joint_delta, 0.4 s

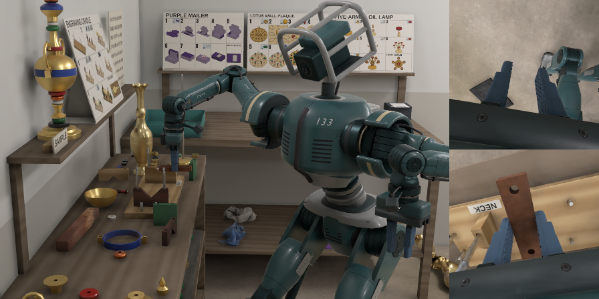R joints 60 125 -66 129 -78 79 -128, 208 -479 853, -1 0 -100, 71 71 -1, 29. L joints 106 100 -96 131 -85 100 -148, 279 401 862, -1 0 -100, 1 -100 0, 30. Torso joints 256. Base. Camera 1433 1025 1420, -67 -69 -25, -72 69 1

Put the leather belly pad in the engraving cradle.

R471416499430465485512471 B500500500
